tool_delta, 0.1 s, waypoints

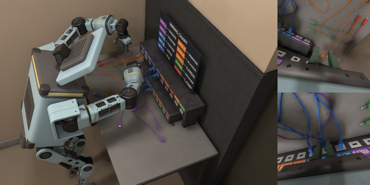R 38 1344 1308, 30 94 13, -36 -1 93, 15. L -83 1195 1517, 8 99 6, -62 0 79, 29. Base. Camera 1388, 1 74 68, 100 -1 0

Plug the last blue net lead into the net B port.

R496502503501501500485 L499500501
